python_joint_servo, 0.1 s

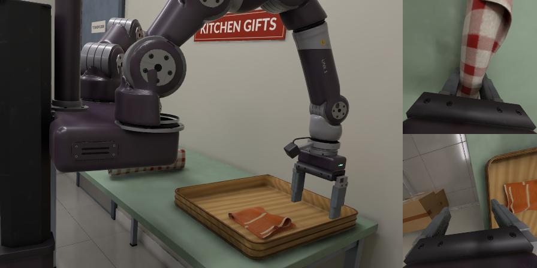R joints 13 32 33 91 0 25 -19, 441 -275 162, 0 0 -100, -10 99 0, 94. L joints 49 54 28 77 0 20 -41, 337 507 57, 0 0 -100, -13 99 0, 44. Torso joints 840. Base. Camera -169 -780 444, 49 85 -18, 87 -49 8
right.servo_j([0.227, 0.551, 0.568, 1.582, -0.004, 0.434, -0.325])
right.gripper.move(0.094)
left.servo_j([0.854, 0.950, 0.481, 1.352, -0.006, 0.352, -0.713])
left.gripper.move(0.044)
torso.move(0.840)
base.move(0.000, 0.000, 0.000)

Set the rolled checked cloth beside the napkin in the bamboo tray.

right.servo_j([0.228, 0.552, 0.568, 1.582, -0.003, 0.433, -0.327])
left.servo_j([0.848, 0.896, 0.481, 1.390, -0.006, 0.371, -0.707])
left.gripper.move(0.034)
